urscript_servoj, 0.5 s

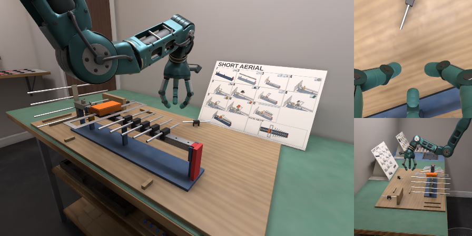R joints 10 17 96 27 -84 138, 518 -24 126, -1 0 -100, -81 -59 1, 38, tips 0 -28 153, 23 14 152, -24 14 152. Torso joints 768. Base. Camera 19 -361 315, 77 51 -38, 56 -82 5
servoj([0.1674, 0.3046, 1.6682, 0.4796, -1.4682, 2.4160])
rq_move(189)
set_thumb([0.000, -0.028, 0.153])
set_index([0.023, 0.014, 0.152])
set_middle([-0.024, 0.014, 0.152])
set_torso([0.768])
set_base([0.000, 0.000, 0.0000])

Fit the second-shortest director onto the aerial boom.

servoj([0.2322, 0.6313, 0.9216, 0.6237, -1.1964, 2.0082])
rq_move(188)
set_index([0.024, 0.013, 0.152])
